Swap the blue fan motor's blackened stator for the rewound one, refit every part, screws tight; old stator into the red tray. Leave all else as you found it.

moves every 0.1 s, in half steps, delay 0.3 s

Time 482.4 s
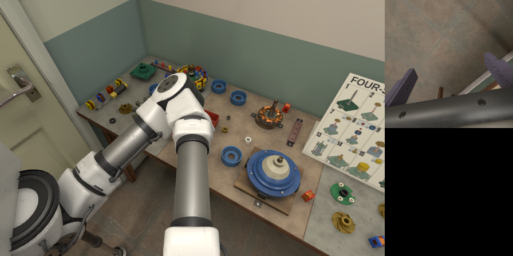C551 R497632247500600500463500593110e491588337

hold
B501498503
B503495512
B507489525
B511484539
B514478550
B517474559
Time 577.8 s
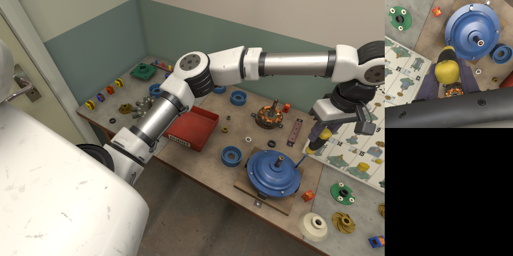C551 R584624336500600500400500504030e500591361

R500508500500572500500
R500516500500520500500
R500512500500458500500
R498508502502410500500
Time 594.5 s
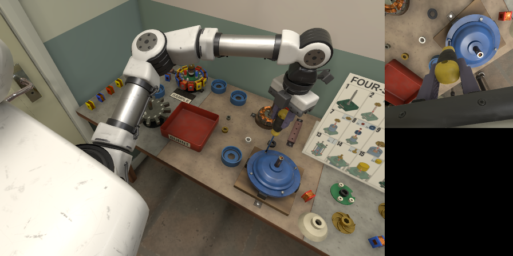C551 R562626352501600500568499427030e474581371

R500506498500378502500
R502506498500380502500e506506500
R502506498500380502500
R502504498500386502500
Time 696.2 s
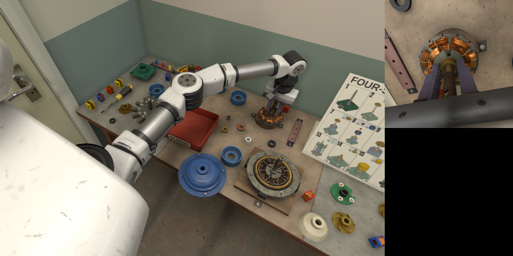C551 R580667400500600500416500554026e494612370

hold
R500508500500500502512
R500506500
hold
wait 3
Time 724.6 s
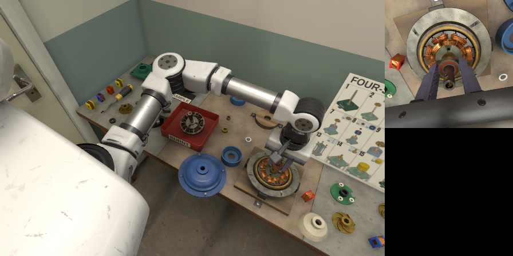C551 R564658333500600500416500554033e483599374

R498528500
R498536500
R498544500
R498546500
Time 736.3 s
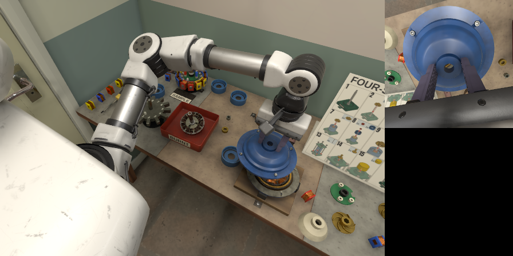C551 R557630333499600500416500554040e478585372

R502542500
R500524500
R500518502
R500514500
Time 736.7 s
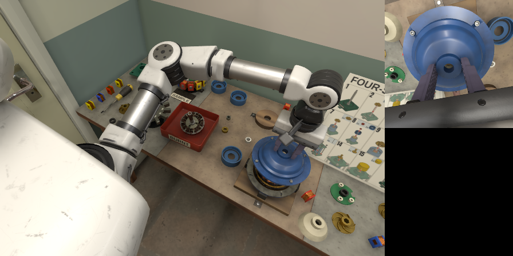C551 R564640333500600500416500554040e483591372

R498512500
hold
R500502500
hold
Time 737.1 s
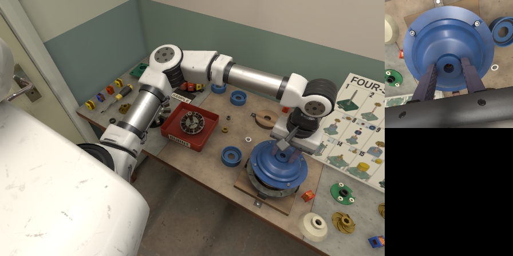C551 R564644333500600500416500554040e483592372

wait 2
R500510500
R500522500
R498536500
R498544500
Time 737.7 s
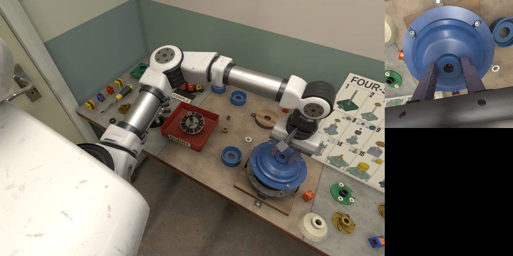C551 R564645333500600500416500554040e483593372

R500542500
R500534500
R500524498
R498518500
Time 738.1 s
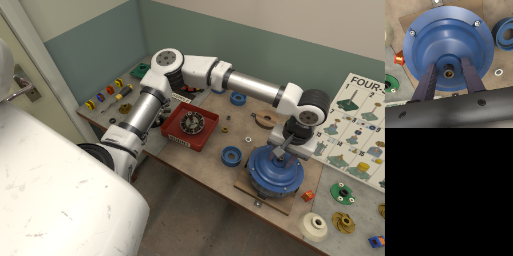C551 R564654333500600500416500554040e483597373

R500518500
R500524500e500502500
R500530500e502506500
R498536500
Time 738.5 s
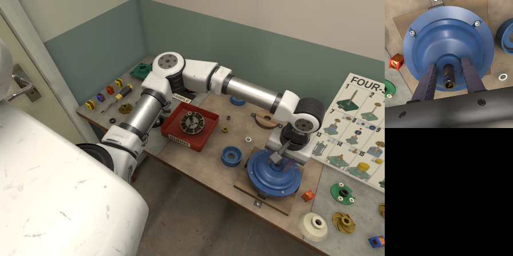C551 R564657333501600500416500554040e483598374

R498540500
R498542500
R498542500
hold
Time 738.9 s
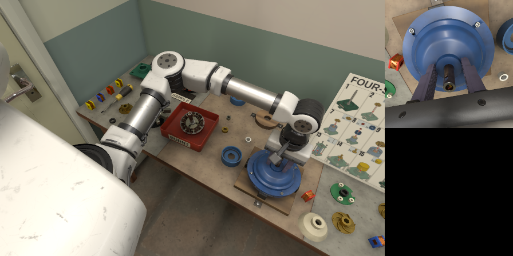C551 R564658333502600500416501554040e483598374

hold
hold
R498542500
R498544500
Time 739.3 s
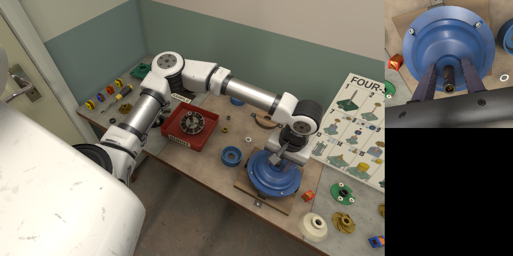C551 R564658333501600501416500554040e483598374

R498546502
R498548502
hold
hold
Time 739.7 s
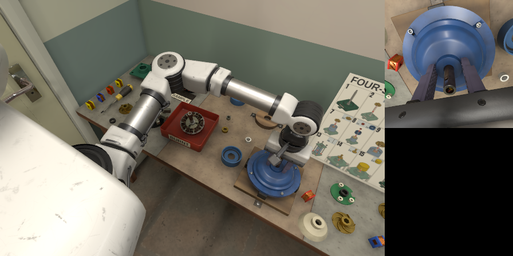C551 R564658333501600501416501554040e483598374

R498536500
R498526500
R498516500
R498508500
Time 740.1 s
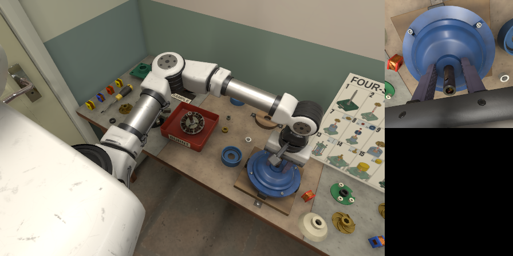C551 R564659333501600501416501554040e483598374

R500506500
R500506500500500502500
hold
hold
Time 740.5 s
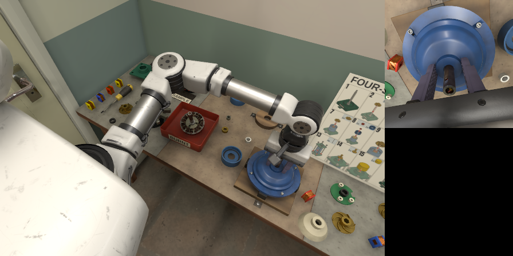C551 R564659333501600500416500554040e483598374

R500500500500500500500
hold
hold
hold
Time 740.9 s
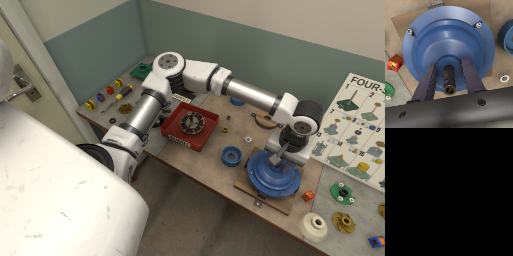C551 R564659333500600500416500554040e483598374

R500498500
hold
hold
hold
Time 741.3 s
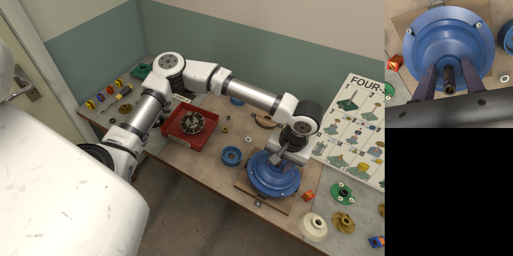C551 R564658333500600500416500554040e483598374

R500500500500500500512
R500502500
R500504500
R500506500
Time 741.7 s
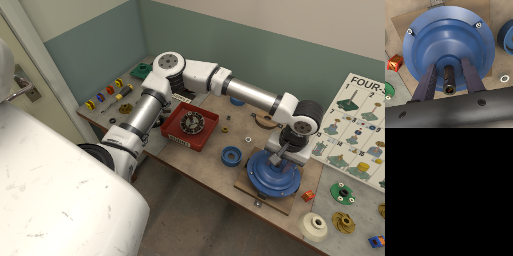C551 R564658333500600500416500554040e483598374

hold
R498504502500500502500
hold
hold
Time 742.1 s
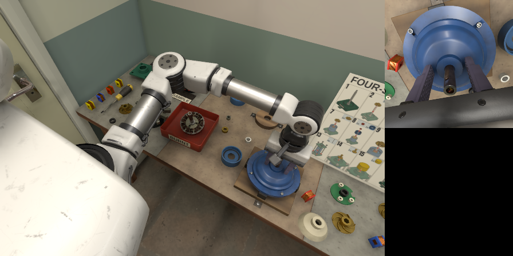C551 R565659333500600500416500554052e483598374

hold
hold
hold
hold
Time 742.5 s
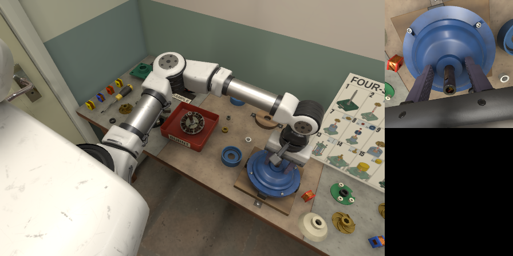C551 R564659333500600500416500554052e483598374

hold
hold
hold
hold
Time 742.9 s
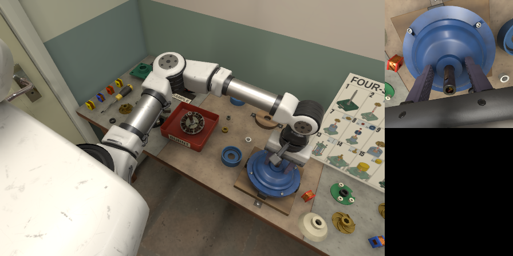C551 R564659333500600500416500554052e483598374

hold
hold
hold
hold
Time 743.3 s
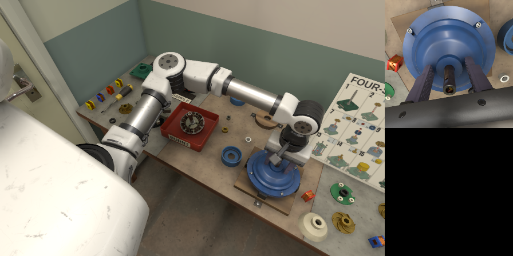C551 R564659333500600500416500554052e483598374

hold
hold
hold
hold
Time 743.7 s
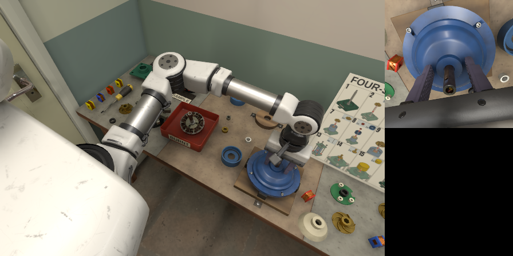C551 R564659333500600500416500554052e483598374

hold
hold
hold
hold
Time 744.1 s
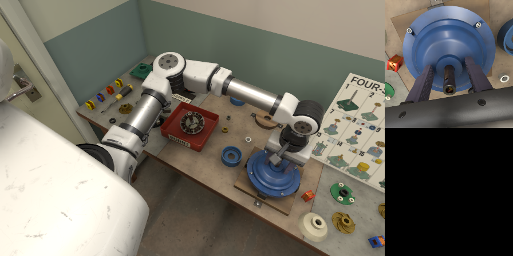C551 R564659333500600500416500554052e483598374

hold
hold
hold
hold
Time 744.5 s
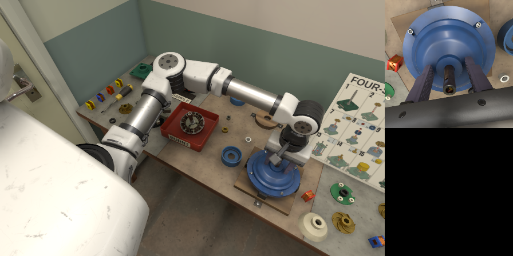C551 R564659333500600500416500554052e483598374

hold
hold
hold
hold
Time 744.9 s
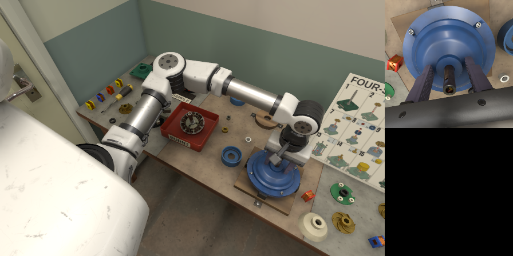C551 R564659333500600500416500554052e483598374

hold
hold
hold
hold
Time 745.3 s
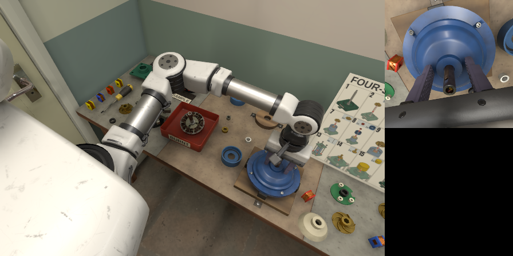C551 R564659333500600500416500554052e483598374

hold
R500492500
R500474500
R500444500
